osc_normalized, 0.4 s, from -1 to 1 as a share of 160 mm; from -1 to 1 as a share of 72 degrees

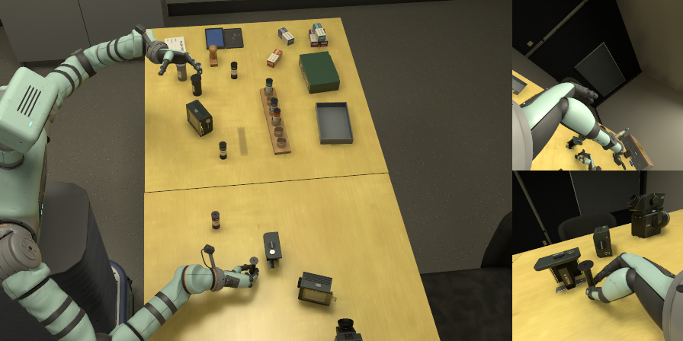R 669 -177 772, 52 64 -56, 78 -63 0, 1, tips 13 30 104, 13 49 106, 5 37 53. L 512 232 1161, 4 -99 16, -100 -3 3, 81, tips 13 10 103, 18 -89 104, 3 -89 105. Camera 565 -933 2258, 8 59 -80, 99 -11 2

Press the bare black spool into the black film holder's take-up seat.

[0.064, 0.056, -0.023, 0.000, 0.000, 0.008, 1.00, 0.000, 0.000, 0.000, 0.000, 0.000, 0.000, 0.000, 0.000, 0.000, 0.000, 0.000, 0.000, 0.000, 0.000, 0.000, -1.00, 0.000, 0.000, 0.000, 0.000, 0.000, 0.000, 0.000, 0.000, 0.000]
